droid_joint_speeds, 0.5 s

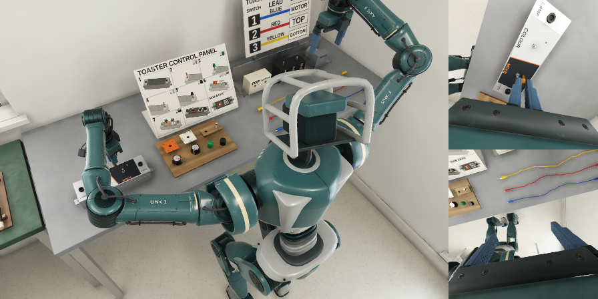R joints -5 137 36 82 -41 115 -158, 336 -344 431, 0 0 -100, 0 -100 0, 110. L joints 126 68 -122 87 -78 92 -57, 458 447 138, 1 0 -100, 95 30 1, 9. Torso joints 328. Base. Camera -277 458 1016, 52 -34 -78, -51 -86 4

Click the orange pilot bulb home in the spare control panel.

[0.00, 0.01, 0.00, -0.01, 0.00, 0.01, 0.00, 0.00, 0.04, 0.11, -0.10, -0.57, -0.06, 0.06, -0.31, 1.00, -0.003, 0.000, 0.000, 0.000]
